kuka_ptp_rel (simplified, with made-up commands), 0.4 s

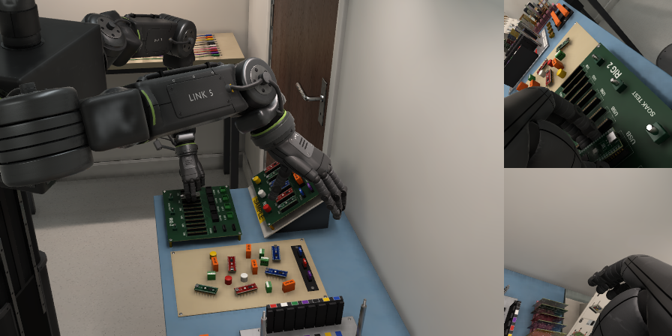R joints 122 34 -112 104 79 -67 73, 560 -100 503, 0 0 -100, 100 0 0, 81, tips 13 -10 103, 18 89 104, 3 90 105, -11 90 102, -24 88 86. L joints 50 76 -145 75 -135 -46 173, 167 482 41, 10 3 -99, -46 89 -2, 17, tips 12 -23 105, 20 -52 106, 5 -53 106, -8 -35 50, -18 -34 45. Torso joints 922. Base. Camera 640 -829 1020, -19 82 -54, 97 24 3

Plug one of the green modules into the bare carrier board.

L: PTP_REL {A1 0.03, A2 0.04, A3 0.01, A4 0.06, A5 -0.03, A6 0.05, A7 -0.01}
L: GRIP(23.7)
L: SET_thumb({thumb_x -0.2, thumb_y 6.2, thumb_z 0.2})
L: SET_index({index_x 0.0, index_y -4.0, index_z 0.3})
L: SET_middle({middle_x 0.1, middle_y -5.3, middle_z 0.3})
